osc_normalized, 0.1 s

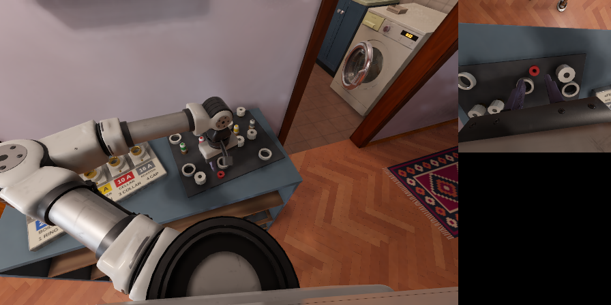R 589 5 889, -1 0 -100, -48 88 1, 39. Base. Camera 244 -5 1419, 60 -4 -80, -6 -100 0

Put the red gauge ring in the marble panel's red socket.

[0.000, -0.001, -0.044, 0.000, 0.000, 0.000, 0.29, 0.000, 0.000, 0.000]
